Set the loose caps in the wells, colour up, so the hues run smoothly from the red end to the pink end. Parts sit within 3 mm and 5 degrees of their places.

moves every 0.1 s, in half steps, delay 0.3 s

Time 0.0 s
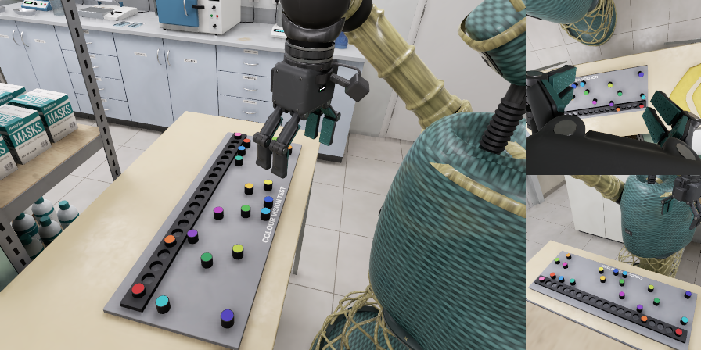C537 R517571360500600499435499424112e552537472

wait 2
R500500502 B500500502
R499500504 B500500505
R499500504500502500500 B500500507
R499500506 B500500509
R498500510500502500500 B500500510
R498498512500504500500 B500500512
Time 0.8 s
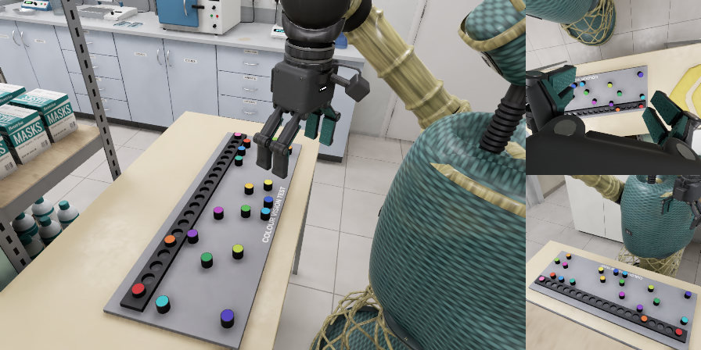C537 R517571360500600499436499423112e552537472

R497498516500504500500 B500500514
R499500516500504500500 B500500517
R496500520500506500500 B500500518
R496500522500506500500 B500500519
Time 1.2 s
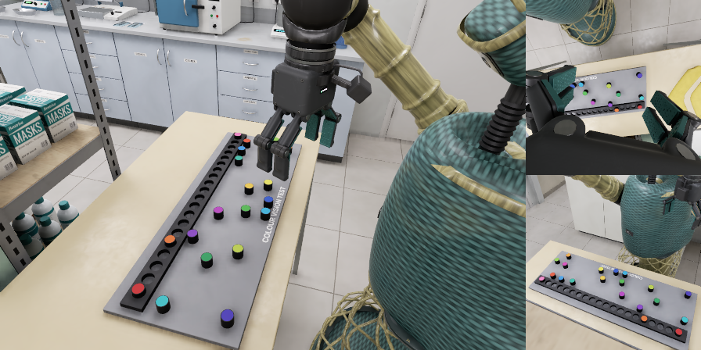C537 R517571359500600499437499423112e549537472

R495498526500506500500 B500500520
R495498528500508500500 B500500521
R495500529500508500500 B500500522
R495500529500508500500 B500500524
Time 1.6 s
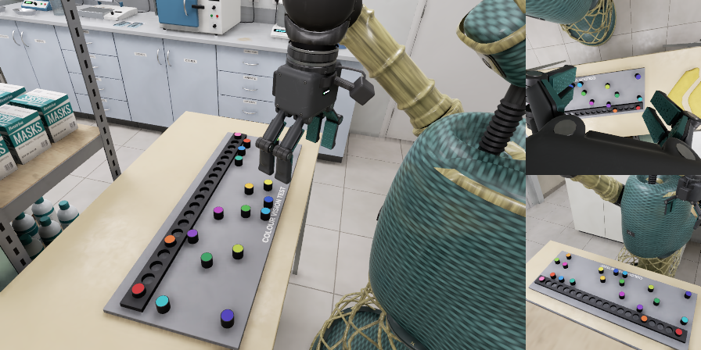C537 R518571357500600499438499422112e546537471

R492498531500508500500 B500500524
R494498533502508500500 B500500524
R493500535502510500500 B500500524
R493500535500510500500 B500500524
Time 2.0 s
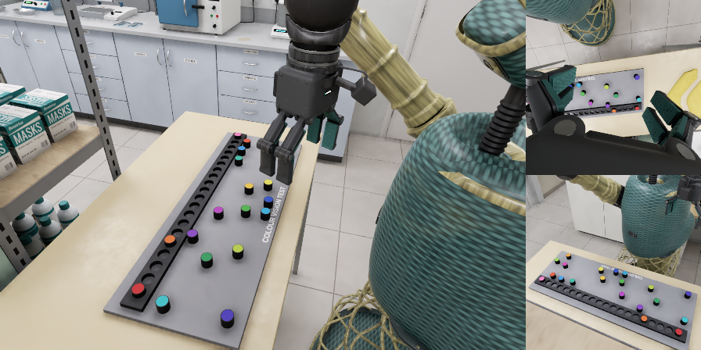C537 R518571356500600499438499421112e542537471

R493500535500510500500 B500500524
R493500535500510500500 B500500523
R494498533500508500500 B500500523
R492498533500508500500 B500500522
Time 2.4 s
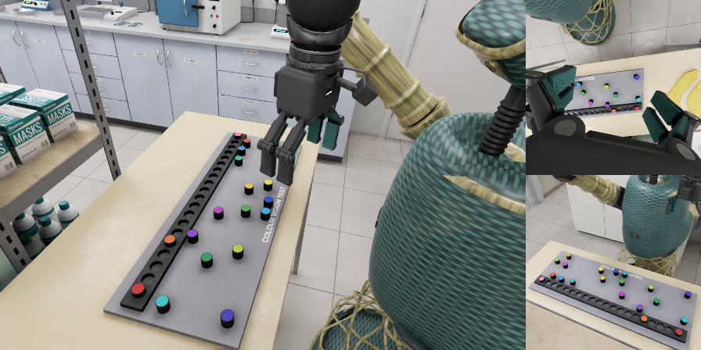C537 R518571356500600499439499421112e537537472

R492500533500508500500 B500500521
R494500531500508500500 B500500519
R496498532500508500500 B500500518
R495498529500508500500 B500500517
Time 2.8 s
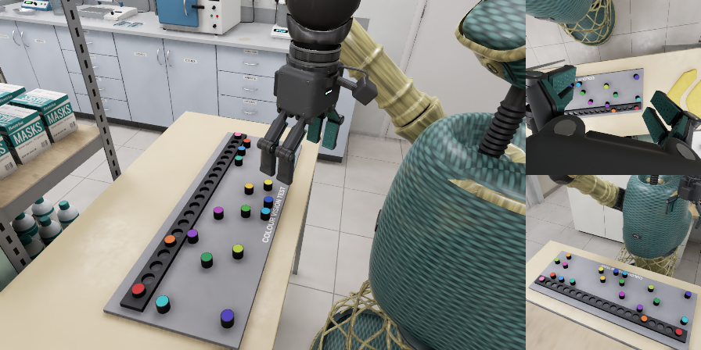C537 R518571356500600499439499421112e533538472

R493500525500508500500 B500500516
R496500524502506500500 B500500514
R496500522502506500500 B500500512
R496498520500506500500 B500500510
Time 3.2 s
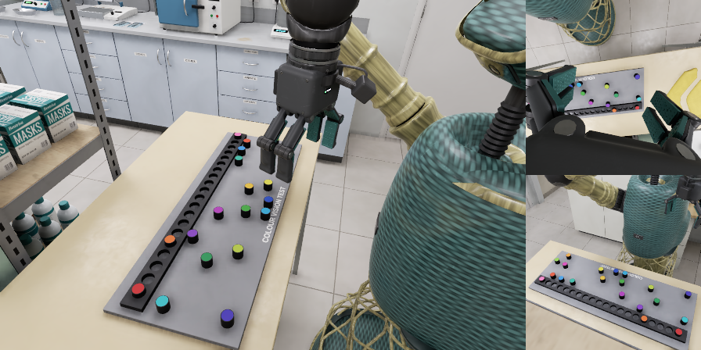C537 R518571357500600498438498422112e530538474

R497500518500506498500 B500500508
R497500516 B500500505
R498500512500502500500 B500500503
R498498510
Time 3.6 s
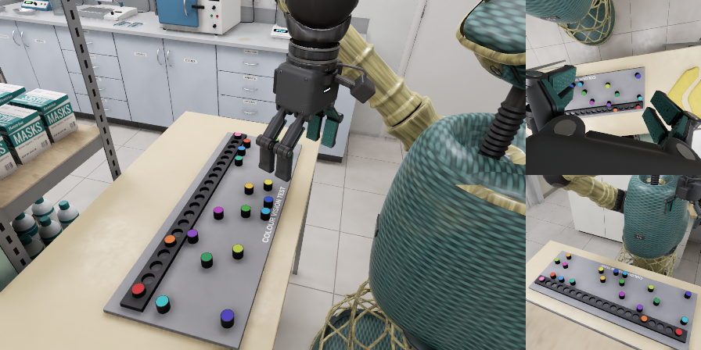C537 R517571358500600499437499422112e528538474

R499500508500502500500
R499500504500502500500
R500500502
hold
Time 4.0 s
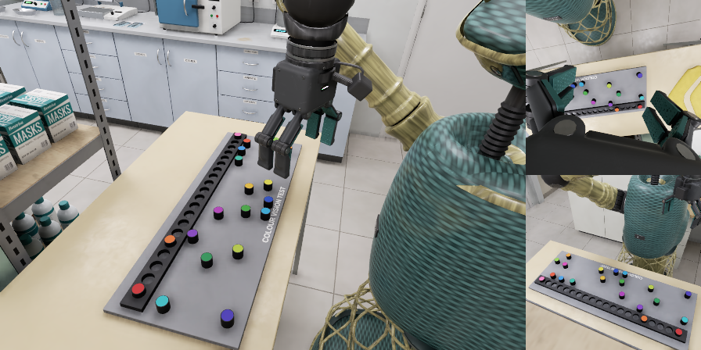C537 R517571360500600499436499423112e527539476

hold
hold
R500504512500502500460
R499510526500504500460
R497516546500506500460
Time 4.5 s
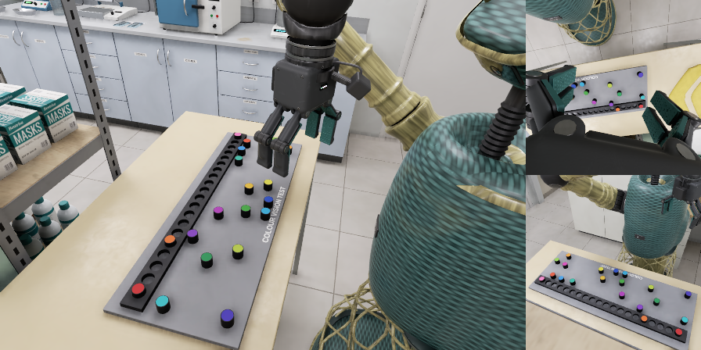C537 R517571360500600499436499423112e527539477

R497522560500508500460
R496530577500512500463
R496536589500514500500
R497538595500516500500
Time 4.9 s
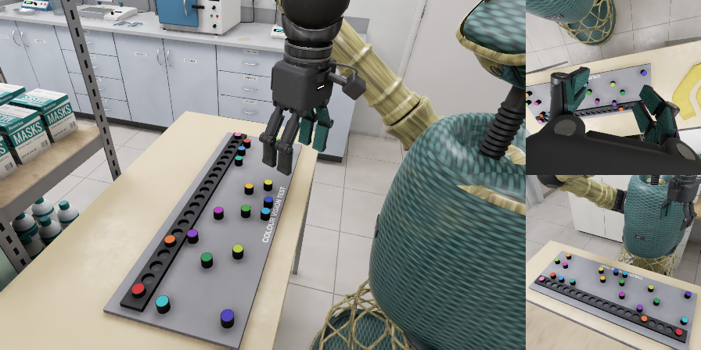C537 R517574366500600499434499425072e529540482

R496538597500520498500
R496538599500522498500e538538589
R494540599502524500500e543540587
R494542599502526500500
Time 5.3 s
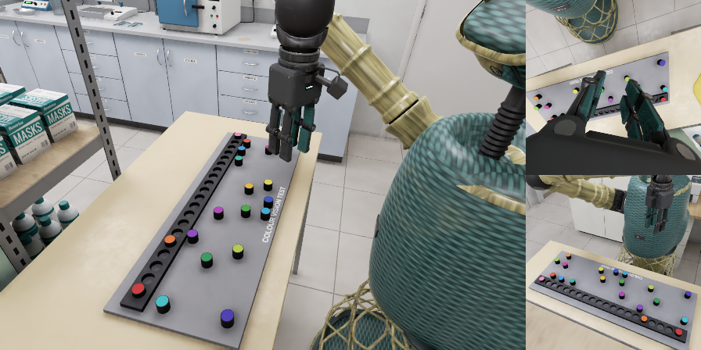C537 R516580381499600499428499431036e534546500

R496542597500528500500
R496542597500530500500
R494542599502530498500
R494544597502530498500e560544570
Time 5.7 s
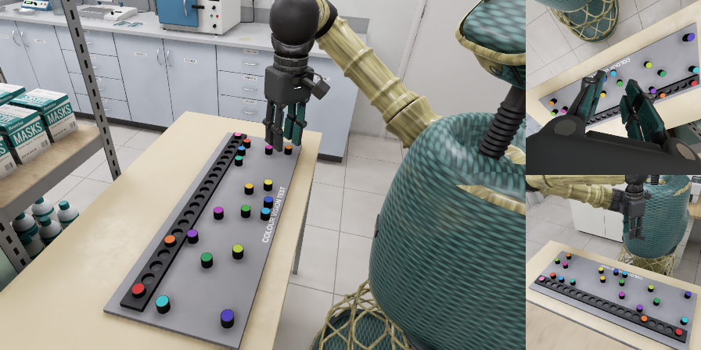C537 R514590405500600499416499446036e544555519

R494544597502530500500e561548566
R496544597502530500500e566546563
R495546595500530500500e568544560
R495548593500528500500e567546553
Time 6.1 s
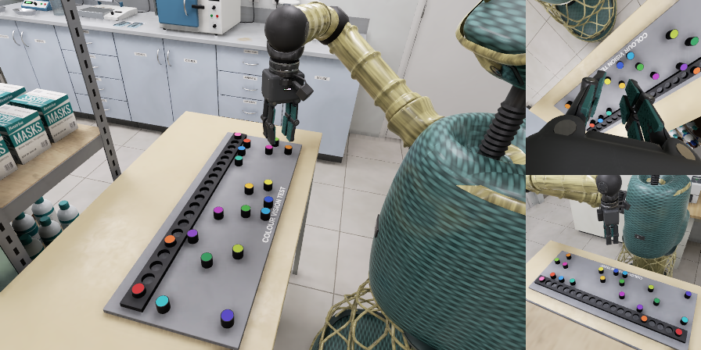C537 R513600427500600499406500467036e557563536

R495548593502528500500e568546549
R495550593502526500500e567548545
R495552591502524500500e566546541
R496554589502524500500e564546536
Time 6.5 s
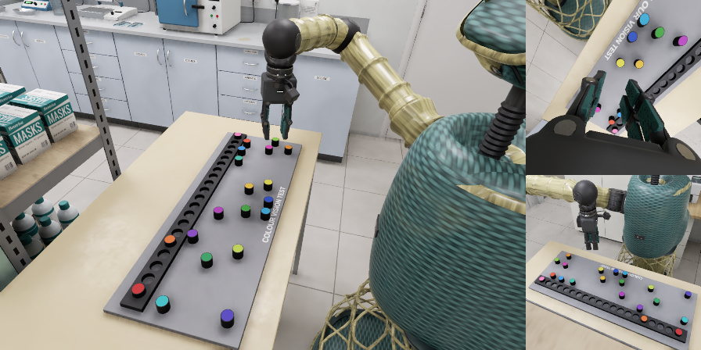C537 R512610448500600499401500489036e572574550

R494554584502522500500
R494552574500518500500
R497548560500516500500
R497540548502512500500
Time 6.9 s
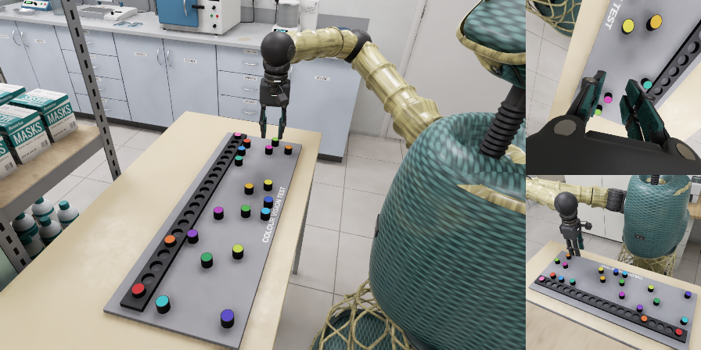C537 R511622468500600500400500508036e586584559

R497532536502510500500
R498524524
R499518516502504500500
hold
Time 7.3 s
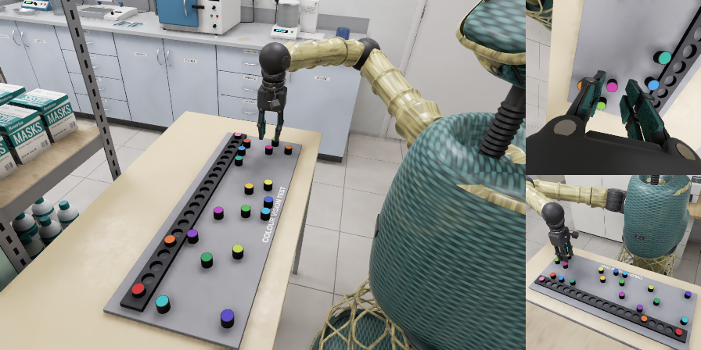C537 R510632482500600499402500520036e597592563

hold
R500498498
hold
R500502498
